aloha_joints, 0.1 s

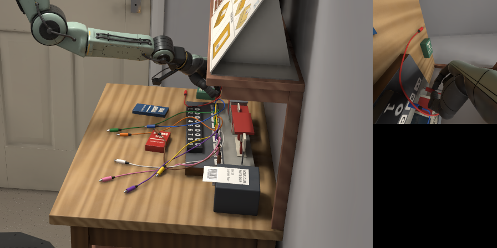R joints -7 16 66 26 -26 -94, 757 105 81, 70 -31 -65, 41 91 0, 0, tips 22 41 129, 26 64 132, 8 54 76, -14 52 67. Torso joints 794. Camera 402 -1720 866, 12 89 -44, 99 -11 5
[-0.125, 0.282, 1.149, 0.462, -0.454, -1.638, 0.00, 0.022, 0.041, 0.129, 0.026, 0.064, 0.132, 0.008, 0.054, 0.076, -0.014, 0.052, 0.067, 0.794]

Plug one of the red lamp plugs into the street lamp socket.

[-0.125, 0.294, 1.089, 0.511, -0.412, -1.691, 0.00, 0.024, 0.048, 0.126, 0.026, 0.057, 0.127, 0.008, 0.053, 0.076, -0.014, 0.052, 0.067, 0.794]
